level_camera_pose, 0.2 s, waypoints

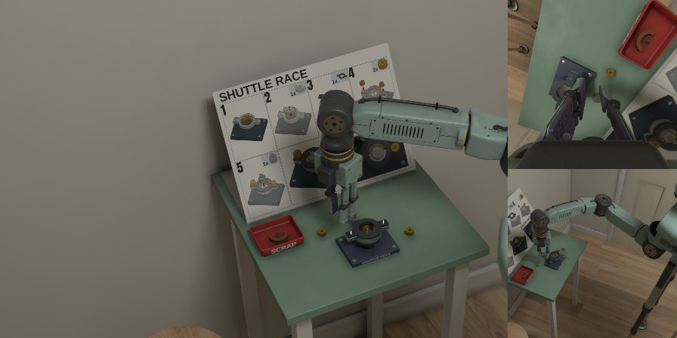R 69 1211 1290, 0 100 -1, -73 1 68, 24. Base. Camera 1304, -6 64 76, 100 9 0
R517803573500600499427501568024 B500500500

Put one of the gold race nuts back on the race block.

R510807576500600500408500538023
